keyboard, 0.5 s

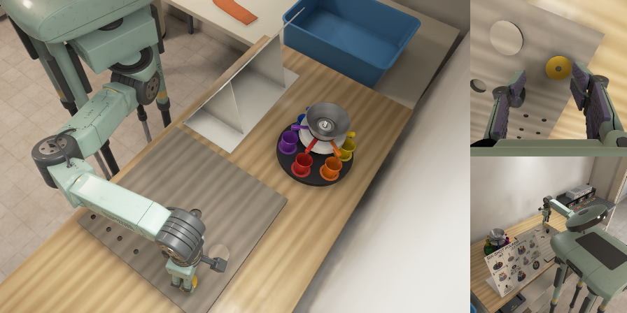R -72 859 219, 0 100 1, -31 1 -95, 66. Base. Camera 1826, 3 85 53, 100 -4 0

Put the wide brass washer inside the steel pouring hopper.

> a8 f5 s11 q1
